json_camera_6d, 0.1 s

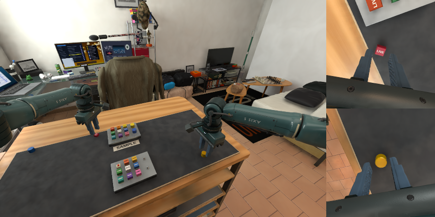R 176 175 560, 0 85 53, -38 -49 78, 34. L -339 105 658, 0 85 53, -15 52 -84, 30. Base. Camera 491, 0 -85 -53
{"right": {"position": [0.176, 0.175, 0.560], "rotation": [-0.923, 0.206, -0.324, -0.384, -0.491, 0.782], "gripper": 0.034}, "left": {"position": [-0.339, 0.105, 0.658], "rotation": [0.988, 0.083, -0.129, -0.154, 0.524, -0.838], "gripper": 0.030}, "base": [0.000, 0.000, 0.000]}

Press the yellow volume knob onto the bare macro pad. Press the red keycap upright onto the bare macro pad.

{"right": {"position": [0.176, 0.175, 0.560], "rotation": [-0.923, 0.206, -0.324, -0.384, -0.491, 0.782], "gripper": 0.034}, "left": {"position": [-0.339, 0.110, 0.661], "rotation": [0.973, 0.124, -0.194, -0.231, 0.516, -0.825], "gripper": 0.030}, "base": [0.000, 0.000, 0.000]}
